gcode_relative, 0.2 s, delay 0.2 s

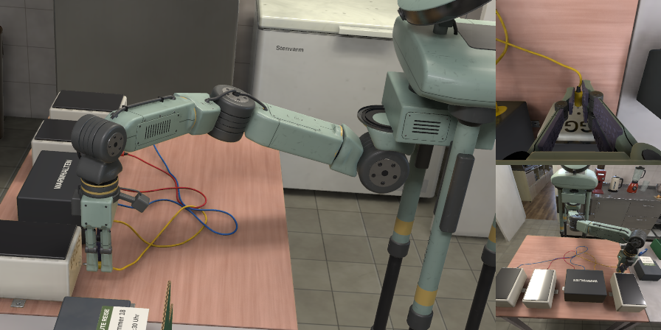R 775 340 56, 0 0 -100, -4 100 0, 12. Base. Camera 554 1447 857, -2 -88 -47, -100 -2 8

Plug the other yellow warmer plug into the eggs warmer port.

G91 G1 X4.1 Y0.4 Z-0.1 A0.0 B0.0 C0.0 S0.3
